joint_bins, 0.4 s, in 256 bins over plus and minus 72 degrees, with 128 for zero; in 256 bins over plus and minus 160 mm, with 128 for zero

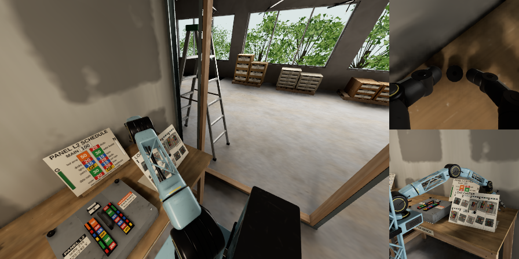R joints 22 66 -1 54 -11 36 115, 975 -416 24, 33 -27 -91, -64 -77 0, 36, tips 0 -31 175, 30 125 157, 0 28 178, -30 123 159. Torso joints 526. Base. Camera -14 129 836, 44 -70 -56, -84 -53 0

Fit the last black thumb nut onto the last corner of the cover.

128 127 128 128 128 128 128 38 128 134 128 128 128 128 128 121 128 128 128 128 128 128 128 128
